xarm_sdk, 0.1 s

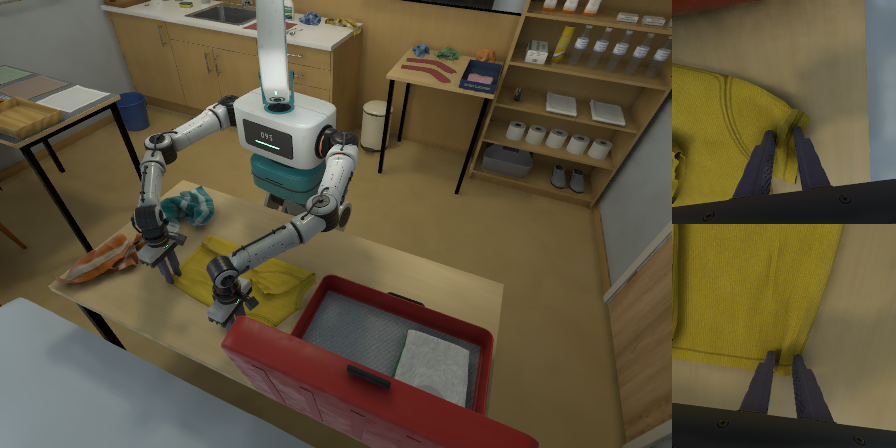R 583 -79 15, 0 0 -100, 99 12 0, 23. L 622 228 14, 1 0 -100, 99 11 1, 25. Base. Camera 977 731 968, -64 -35 -69, -50 86 3
right.set_servo_cartesian([583.1, -78.7, 14.5, 179.8, 0.0, 97.0])
right.set_gripper_position(153)
left.set_servo_cartesian([621.6, 228.3, 14.4, 179.6, 0.2, 96.4])
left.set_gripper_position(168)
base.move(0.0, 0.0, 0.0)

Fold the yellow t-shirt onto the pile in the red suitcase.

right.set_servo_cartesian([578.0, -79.0, 10.5, 179.7, 0.0, 97.1])
right.set_gripper_position(101)
left.set_servo_cartesian([615.4, 228.7, 9.4, 180.2, 0.1, 96.4])
left.set_gripper_position(132)
base.move(0.1, -0.1, 0.0)
